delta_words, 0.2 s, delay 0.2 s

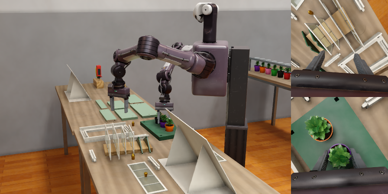R 109 678 1959, -4 94 -33, -99 0 14, 53. L -144 520 1712, 0 100 0, -89 0 46, 74. Base. Camera 732, 0 26 97, 100 1 0

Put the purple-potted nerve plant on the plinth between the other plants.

R down 2 open 21 L right 0 B500500500
